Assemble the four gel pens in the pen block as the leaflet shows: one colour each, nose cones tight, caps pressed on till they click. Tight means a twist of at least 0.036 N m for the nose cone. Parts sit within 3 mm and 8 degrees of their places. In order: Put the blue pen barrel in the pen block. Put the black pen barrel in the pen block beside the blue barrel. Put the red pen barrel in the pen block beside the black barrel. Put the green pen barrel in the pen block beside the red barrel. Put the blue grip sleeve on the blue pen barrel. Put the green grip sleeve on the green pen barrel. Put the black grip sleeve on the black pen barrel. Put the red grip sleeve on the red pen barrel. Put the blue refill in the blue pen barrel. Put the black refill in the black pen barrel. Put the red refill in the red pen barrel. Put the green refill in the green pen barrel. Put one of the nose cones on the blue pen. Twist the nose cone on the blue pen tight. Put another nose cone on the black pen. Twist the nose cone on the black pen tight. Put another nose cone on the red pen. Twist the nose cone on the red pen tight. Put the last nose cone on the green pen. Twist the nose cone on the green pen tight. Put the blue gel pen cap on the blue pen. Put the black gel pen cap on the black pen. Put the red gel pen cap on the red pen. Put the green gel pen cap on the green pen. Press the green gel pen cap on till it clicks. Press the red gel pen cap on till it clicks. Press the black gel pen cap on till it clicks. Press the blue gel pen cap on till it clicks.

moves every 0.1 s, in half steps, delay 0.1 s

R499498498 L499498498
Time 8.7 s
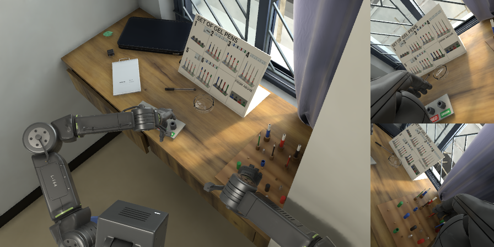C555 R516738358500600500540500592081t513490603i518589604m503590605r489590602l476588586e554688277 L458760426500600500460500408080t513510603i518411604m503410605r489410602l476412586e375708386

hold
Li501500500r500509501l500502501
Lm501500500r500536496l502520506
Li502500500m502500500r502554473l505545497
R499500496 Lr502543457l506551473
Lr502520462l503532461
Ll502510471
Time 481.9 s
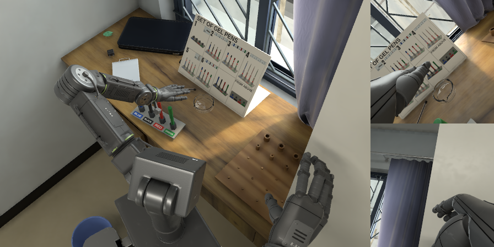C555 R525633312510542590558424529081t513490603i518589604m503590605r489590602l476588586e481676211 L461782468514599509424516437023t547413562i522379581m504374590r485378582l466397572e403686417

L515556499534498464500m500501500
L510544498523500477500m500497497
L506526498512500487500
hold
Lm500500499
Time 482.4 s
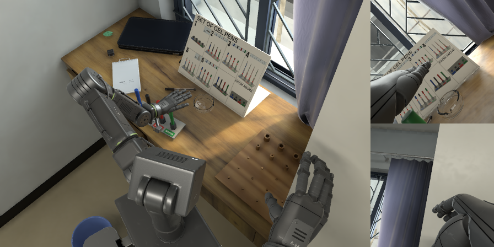C555 R525633313510542590558424529081t513490603i518589604m503590605r489590602l476588586e481676211 L464793469536589530432546443024t547413562i522379581m504372587r485378582l466397572e405699425

Lm500500499
hold
Lm500501500
L505502502m500497496
L514508510
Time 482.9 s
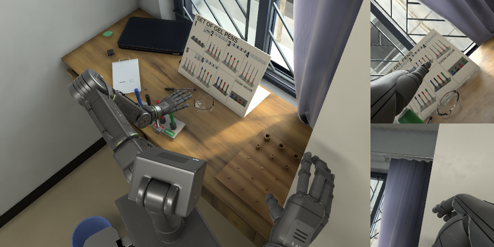C555 R525633312510542590558424529081t513490603i518589604m503590605r489590602l476588586e481676211 L464793469536588530432547443023t547413562i522379581m504375590r485378582l466397572e405699425

L520516514
L519526512
L512530509
L507528502
L502524499
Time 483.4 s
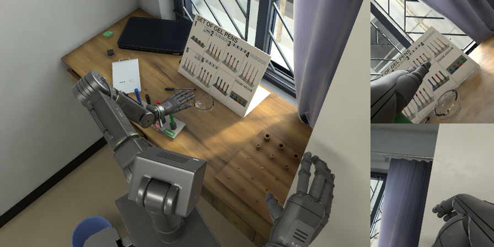C555 R525633312510542590558424529081t513490603i518589604m503590605r489590602l476588586e481676211 L467798472536588530432547443023t547413562i522379581m504374589r485378582l466397572e407705428

L501522497
L499520498
L499524498
L500526500
hold
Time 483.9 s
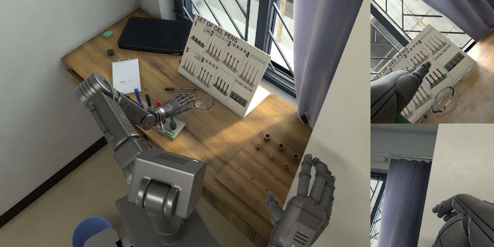C555 R525633311510542590558424529081t513490603i518589604m503590605r489590602l476588586e481676211 L467800471535589530432546443023t547413562i522379581m504374589r485378582l466397572e408707428

L501524502
hold
hold
hold
L503504503
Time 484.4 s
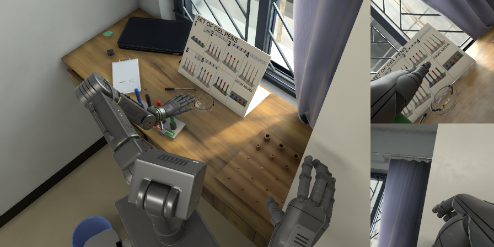C555 R525633311510542590558424529081t513490603i518589604m503590605r489590602l476588586e481676211 L467800471533589530431545443023t547413562i522379581m504374589r485378582l466397572e408707428

L503486503
L501466504502496493500
L496450506502492493500
L477452513502478495500
L455468523501462497500
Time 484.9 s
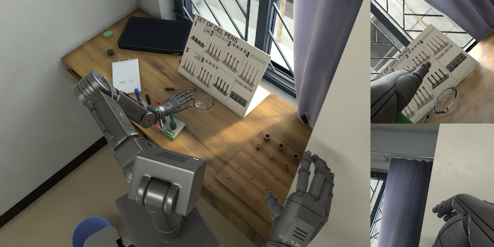C555 R525633313510542590558424529081t513490603i518589604m503590605r489590602l476588586e481676211 L466795472535589531434546441023t547413562i522379581m504374589r485378582l466397572e406701426

L438486533500446500500
L430498541500442500500
L437504538501452502500
L451504529501468502500
L471502515501482502500
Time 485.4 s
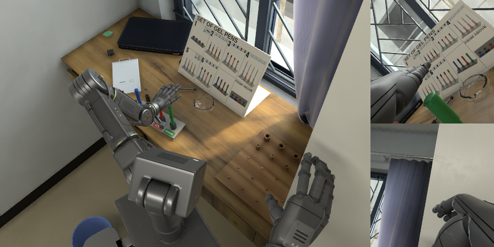C555 R525633312510542590558424529081t513490603i518589604m503590605r489590602l476588586e481676211 L454793480523588541458547422023t547413562i522379581m504374589r485378582l466397572e406699425

hold
hold
hold
L502500499
hold
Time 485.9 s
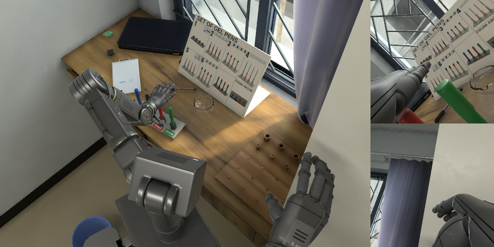C555 R525633312510542590558424529081t513490603i518589604m503590605r489590602l476588586e481676211 L451793481520588542462547420023t547413562i522379581m504374589r485378582l466397572e406699425

L504502505
L509508514
L511516519
L511526517
L506530511
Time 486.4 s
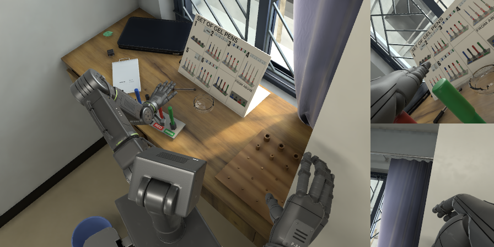C555 R525633312510542590558424529081t513490603i518589604m503590605r489590602l476588586e481676211 L452795483520588542461547420023t547413562i522379581m504374589r485378582l466397572e406701426

L503530503
L502524499
L501520497
L501520497
L501526497
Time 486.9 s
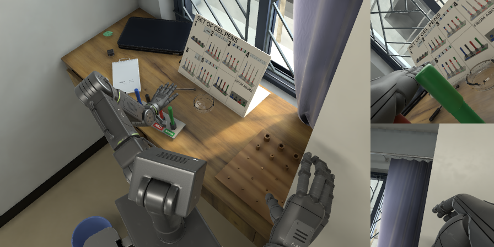C555 R525633312510542590558424529081t513490603i518589604m503590605r489590602l476588586e481676211 L453800484520588542461547420023t547413562i522379581m504374589r485378582l466397572e408706428

L502528499
hold
hold
hold
L501508504
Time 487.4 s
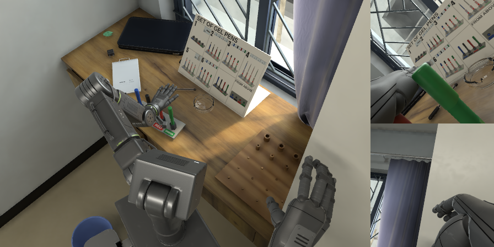C555 R525633311510542590558424529081t513490603i518589604m503590605r489590602l476588586e481676211 L453800484518589541460545420023t547413562i522379581m504374589r485378582l466397572e408706429

L501492504
L501472504
L499454504
L483452506
L465462510
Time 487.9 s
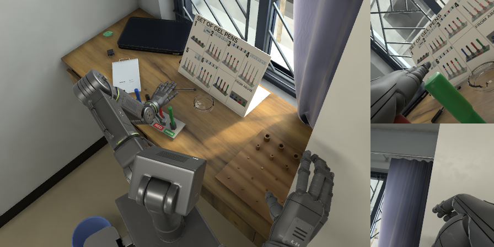C555 R525633313510542590558424529081t513490603i518589604m503590605r489590602l476588586e481676211 L452796485520589542461546420023t547413562i522379581m504374589r485378582l466397572e407703427

L445482518
L434494524
L440502522
L453504517
L474502510
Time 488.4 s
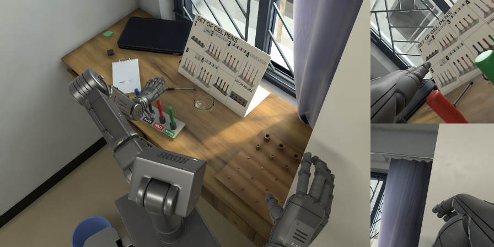C555 R525633313510542590558424529081t513490603i518589604m503590605r489590602l476588586e481676211 L440793489520588542461547420023t547413562i522379581m504374589r485378582l466397572e405699425

hold
hold
hold
hold
hold
L506504511
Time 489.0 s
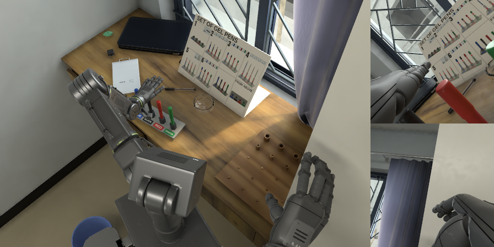C555 R525633312510542590558424529081t513490603i518589604m503590605r489590602l476588586e481676211 L439793490520588542461547420023t547413562i522379581m504374589r485378582l466397572e405699425

L511512519
L511522519
L509530514
L506530504
L503526501
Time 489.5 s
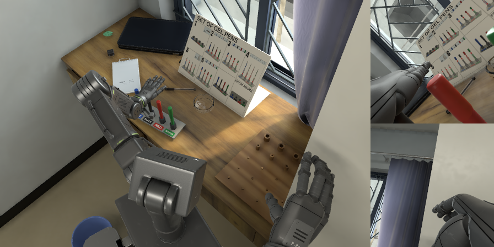C555 R525633312510542590558424529081t513490603i518589604m503590605r489590602l476588586e481676211 L440797493520588542461547420023t547413562i522379581m504374589r485378582l466397572e406703427

L501522497
L501520497
L501522497
L502526499
L500528500
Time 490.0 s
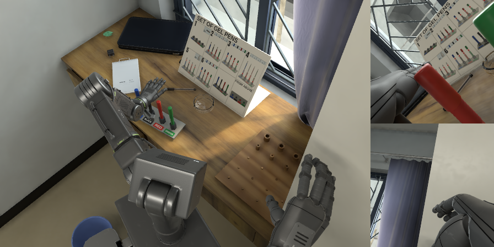C555 R525633311510542590558424529081t513490603i518589604m503590605r489590602l476588586e481676211 L440800493519589542461546420023t547413562i522379581m504374589r485378582l466397572e407706428

L501526502
hold
hold
L503508503
L503492503
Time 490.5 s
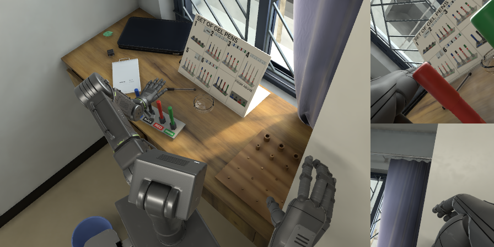C555 R525633311510542590558424529081t513490603i518589604m503590605r489590602l476588586e481676211 L440800492518589541460545420023t547413562i522379581m504374589r485378582l466397572e407706428

L503472503
L499454504e486468484
L483452506e482468481
L465462510
L444482516
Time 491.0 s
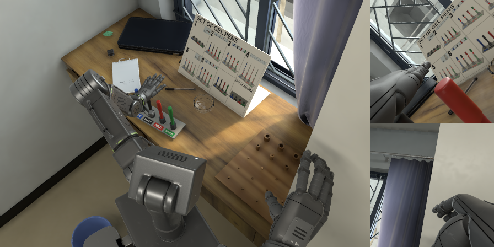C555 R525633312510542590558424529081t513490603i518589604m503590605r489590602l476588586e481676211 L438794494520589542461546420023t547413562i522379581m504374589r485378582l466397572e405701425

L434494524
L441502524
L456504518
L476502509
hold
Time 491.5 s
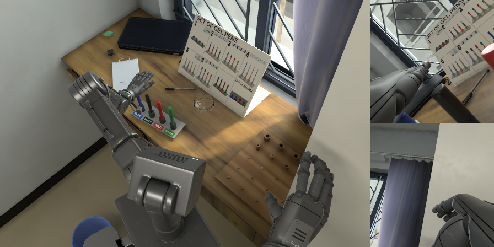C555 R525633313510542590558424529081t513490603i518589604m503590605r489590602l476588586e481676211 L428793498521588542461547420023t547413562i522379581m504374589r485378582l466397572e405702425

hold
hold
hold
hold
L506504511
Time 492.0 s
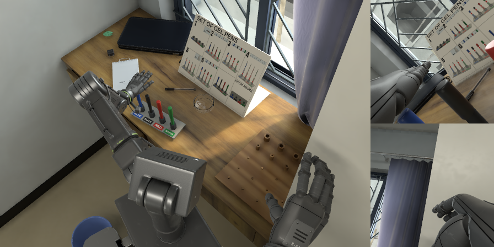C555 R525633312510542590558424529081t513490603i518589604m503590605r489590602l476588586e481676211 L427793499520588542462547420023t547413562i522379581m504374589r485378582l466397572e405702426

L511512519
L511522519
L509528514
L505528507
L503526501
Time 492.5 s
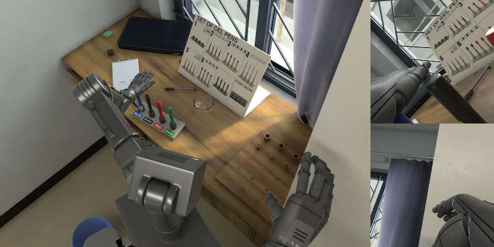C555 R525633312510542590558424529081t513490603i518589604m503590605r489590602l476588586e481676211 L428797502520588542461547420023t547413562i522379581m504374589r485378582l466397572e406706427

L501522497
L501520497
L501524497
L502528499
hold
